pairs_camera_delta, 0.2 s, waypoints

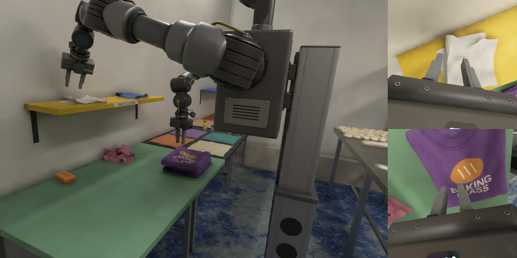R -69 63 1154, -6 97 23, 88 16 -45, 22. L -496 -185 928, -44 74 51, 81 8 58, 38. Base. Camera 467, 6 -97 -23

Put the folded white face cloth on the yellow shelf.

R: position x=-1 y=+0 z=+0 | L: position x=-12 y=+15 z=+5 rotation rx=+8.1 ry=-9.3 rz=-8.1 | base forward=+0 left=+0 turn_left=+0.1
